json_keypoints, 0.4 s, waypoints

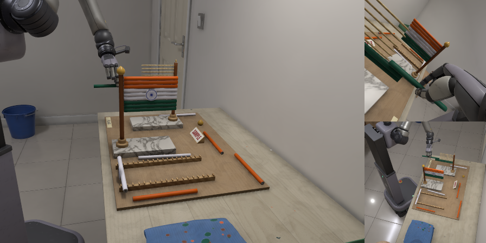R 251 -322 982, -11 -26 -96, -81 -53 23, 2, tips 12 28 105, 13 49 106, 5 37 61, -9 34 54. Base. Camera -643 -846 1257, 89 26 -37, 31 -95 6
{"arm": {"points": [263.7, -290.9, 1097.7, 259.9, -315.9, 979.8, 241.8, -327.7, 985.0], "thumb": [12.0, 28.4, 104.8], "index": [13.1, 49.5, 106.0], "middle": [5.4, 36.9, 61.0], "ring": [-8.5, 33.8, 53.9]}, "base": [0.0, 0.0, 0.000]}

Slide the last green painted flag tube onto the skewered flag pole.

{"arm": {"points": [285.2, -322.5, 1097.8, 280.4, -348.0, 980.2, 264.2, -358.7, 984.9], "thumb": [12.4, 32.8, 104.2], "index": [13.3, 46.3, 105.1], "middle": [5.3, 36.5, 61.3], "ring": [-8.5, 33.8, 53.8]}}
